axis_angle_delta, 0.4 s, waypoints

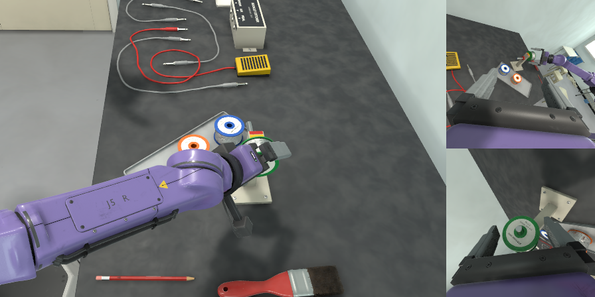R 715 20 137, 52 65 -55, -66 -10 -75, 94. L 461 353 328, 70 -57 -43, -42 -82 40, 94. Camera 637 -466 705, 1 67 -74, 100 5 6

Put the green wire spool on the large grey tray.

right position: 0.1 0.0 0.0; rotation: 0.21 -0.78 -0.59 0.2; gripper: 5.4
left position: 0.0 0.0 0.0
